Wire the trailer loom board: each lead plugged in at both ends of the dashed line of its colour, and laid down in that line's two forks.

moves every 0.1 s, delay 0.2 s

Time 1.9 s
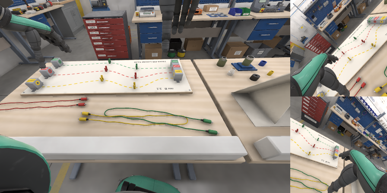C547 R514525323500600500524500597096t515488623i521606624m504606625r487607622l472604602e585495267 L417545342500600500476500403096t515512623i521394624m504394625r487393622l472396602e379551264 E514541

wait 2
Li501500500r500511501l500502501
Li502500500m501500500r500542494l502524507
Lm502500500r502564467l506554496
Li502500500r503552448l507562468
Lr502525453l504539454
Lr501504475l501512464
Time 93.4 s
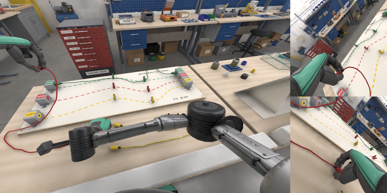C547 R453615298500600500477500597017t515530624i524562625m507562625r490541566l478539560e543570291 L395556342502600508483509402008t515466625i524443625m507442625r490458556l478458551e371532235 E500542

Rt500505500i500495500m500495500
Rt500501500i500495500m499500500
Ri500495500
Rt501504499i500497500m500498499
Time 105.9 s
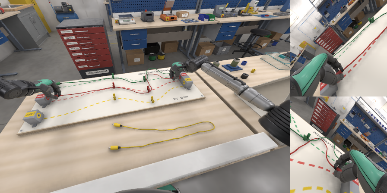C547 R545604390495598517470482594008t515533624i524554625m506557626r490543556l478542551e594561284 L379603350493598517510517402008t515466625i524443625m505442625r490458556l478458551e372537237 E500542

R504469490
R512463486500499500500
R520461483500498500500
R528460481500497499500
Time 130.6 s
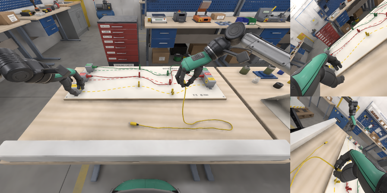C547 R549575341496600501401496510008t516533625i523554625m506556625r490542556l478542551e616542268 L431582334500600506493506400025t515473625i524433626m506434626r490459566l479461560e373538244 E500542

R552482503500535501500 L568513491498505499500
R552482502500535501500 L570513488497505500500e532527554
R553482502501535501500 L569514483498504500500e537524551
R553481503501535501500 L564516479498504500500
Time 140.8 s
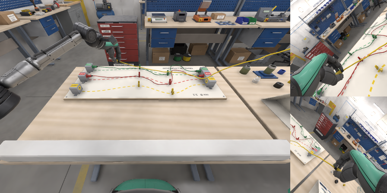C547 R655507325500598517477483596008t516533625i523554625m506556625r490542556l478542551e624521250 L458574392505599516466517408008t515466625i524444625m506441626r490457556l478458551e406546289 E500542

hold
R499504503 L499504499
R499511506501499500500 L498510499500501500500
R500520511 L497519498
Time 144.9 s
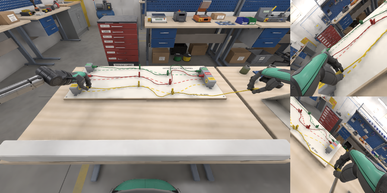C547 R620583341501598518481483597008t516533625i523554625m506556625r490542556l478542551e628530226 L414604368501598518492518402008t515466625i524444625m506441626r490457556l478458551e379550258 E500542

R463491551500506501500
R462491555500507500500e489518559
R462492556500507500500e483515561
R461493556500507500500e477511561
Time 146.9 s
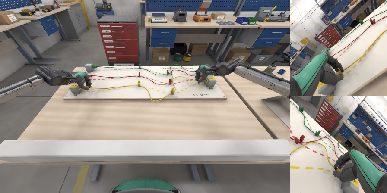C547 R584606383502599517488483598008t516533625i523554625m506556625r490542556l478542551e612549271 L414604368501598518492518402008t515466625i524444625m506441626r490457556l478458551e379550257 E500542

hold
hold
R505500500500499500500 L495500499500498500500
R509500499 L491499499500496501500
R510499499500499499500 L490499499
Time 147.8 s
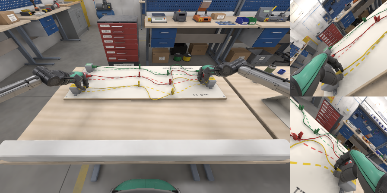C547 R588606382502599517486484598008t516533625i523554625m506556625r490542556l478542551e613549270 L410604367501598518496518402008t515466625i524444625m506441625r490457556l478458551e378550256 E500542

hold
hold
hold
R509501497t502532485i497484493m499483491r500501500 L492500498t503468485i496516493m499516492
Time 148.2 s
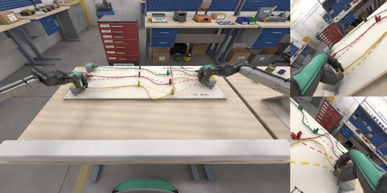C547 R588606383502599517486484598008t517534625i523556625m506557626r490542556l478542551e613549270 L409603367501598518496518402008t516465625i524444625m506441625r490457556l478458551e378549256 E500542

R514501496t502534484i497483493 L488501496t503466484i496517493
R517502494t502534484m498482491 L484502495m500517492
R520502494 L483502495i497519492m501518491
R520503494500501499500 L481502494
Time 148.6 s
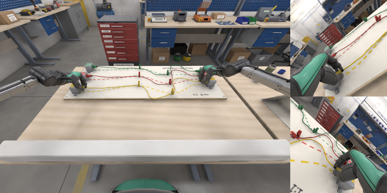C547 R590606382501599517486483598007t519535624i526556626m510558626r490543556l478542551e614549269 L408604367502598518495518402007t516464624i524443626m505440626r490457556l478458551e378549254 E500542

R520504493t500533484i493481492m494478489 L480503494
R520504495 L482503495t499467484m498520490
R517503497 L486503497
R506501500 L496501500
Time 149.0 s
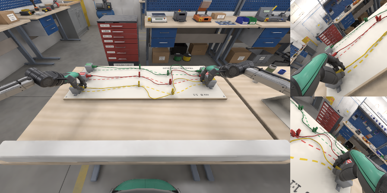C547 R592606381500598518485482597006t523539623i526560627m507561628r490543556l478542551e615549267 L406604366503598519494519402007t523462624i532441626m509439627r490457556l478458551e377548253 E500542

R495499503 L506499502
R494499504 L508499502
Lt498467483i489518493
Lt499464482i490518492m494519490
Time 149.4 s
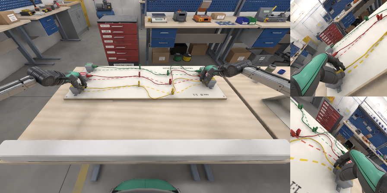C547 R591606382502599517486484598006t520537624i524558627m504559628r490543556l478542551e614549270 L407603367500598518496518402007t520465625i530445626m510441626r490457556l478458551e378549255 E500542

hold
R498499500i496479491 Li492519492
R497499500t499528487i497482492m501481489r500500501l500499501 Lt500468486i490515494m495516492r500500501l501501501
Rt497512495i500493497m501492494r500499502l500500503 L504500500t498484493i493505497m496507495r500502503l501502503
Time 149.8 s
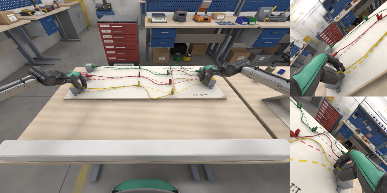C547 R591606382502599517486484598006t520537624i522558627m504559628r490543556l478542551e613549270 L407603367500598518496518402007t519465625i530446625m510442626r490457556l478458551e378549255 E500542

R497499500t496495500i503506499m502503497r500499505l501498506 Lt497502499i494492500m496495499r500502506l501501505
Rt497491500i501509499m505508498r500498508l501498507 L503500500t497507499i499489499m498492499l500502505
R498496499t496490500i500510499m502509499 L501497500t498508499i499489499m499492500l500501503
R501492498i500505500m502507500r500499504l501499503 L499492499t499507500i499493500r500500502
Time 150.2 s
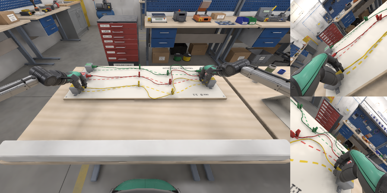C547 R589606382502599517486483598018t516531624i524564625m505563625r490541563l479540557e613549270 L408603367500598518496518402017t516469624i525437625m506436625r490459562l478460556e378549255 E500542

R502482496t499497500m501502500l500500501 L498482496t500503500i499498500m500499500r500500502l500500502
R501471493t500501500r500499501l500500501 L499471492r500500502
R500459488i500499500e510483490 L499459488t500499500r500500502
R500450483 L499450484r500500502l501500501
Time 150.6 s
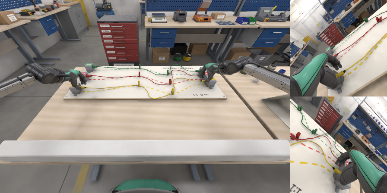C547 R590599381502599517486483598026t514526624i523567625m506567625r490541565l479539559e615547268 L408597366500598518496518402026t515474624i524433625m506433625r490460564l478460558e377547253 E500542

R500446481 L499446482r500500502l501500501
R500447481 L500447481
R500456484 L500456485
R500468488 L500468489
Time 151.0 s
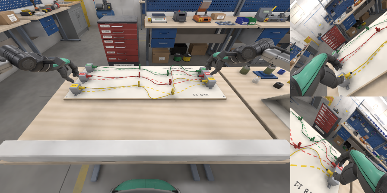C547 R590576374502598517487483598024t515527624i523566625m506567625r490540566l478539560e620540263 L408574358500598518496518402024t515473624i524433625m506434625r490460566l479460559e374540248 E500542

R500483493 L500483494
R500493498 L500493498
hold
hold
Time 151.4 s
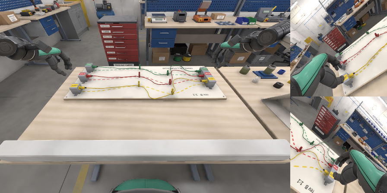C547 R590570371502598517487483598024t515528624i523566625m506567625r490540566l478539560e621538260 L408568356501598518496518402024t515473624i524433625m506434625r490460566l479460559e373538246 E500542

hold
hold
hold
hold
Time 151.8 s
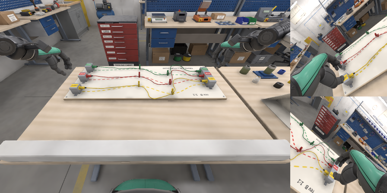C547 R590570371502599517487483598024t515528624i523566625m506567625r490540566l478539560e621538260 L408568356501598518496518402024t515473624i524433625m506434625r490460566l479460559e373538246 E500542

hold
hold
hold
hold
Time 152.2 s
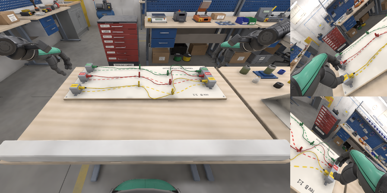C547 R590570371502599517487484598024t515528624i523566625m506567625r490540566l478539560e621538260 L408568356501598518496518402024t515473624i524433625m506434625r490460566l479460559e373538246 E500542

hold
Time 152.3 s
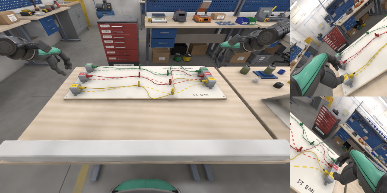C547 R590570371502599517487484598024t515528624i523566625m506567625r490540566l478539560e621538260 L408568356501598518496518402024t515473624i524433625m506434625r490460566l479460559e373538246 E500542

L500499500
done
